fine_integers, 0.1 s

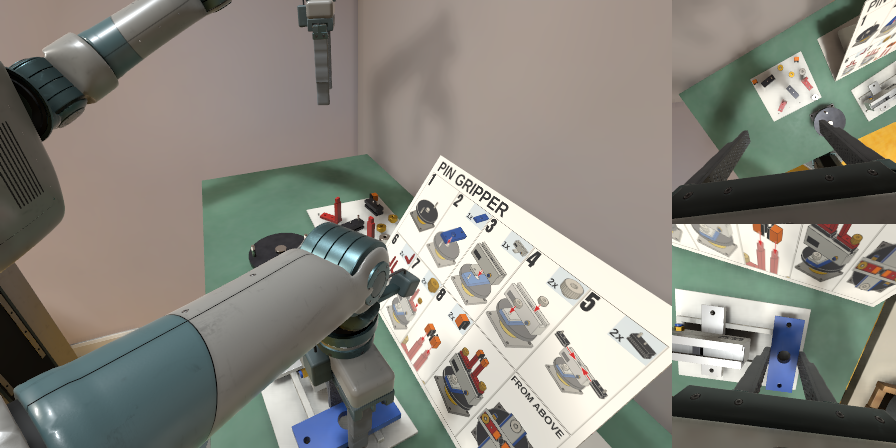R 660 -217 47, 0 0 -100, 45 -89 0, 49. L 618 329 340, 0 0 -100, 0 -100 0, 128. Base. Camera 666 -472 519, -4 84 -55, 100 2 -3
65996,-21749,4698,30548,7313,41,4939,61841,32901,33954,31412,16,-43,12800,0,0,0

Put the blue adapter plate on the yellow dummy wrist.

65336,-20133,9704,30556,7307,47,3932,61793,32919,33993,31412,14,-32,12800,1,-16,-4
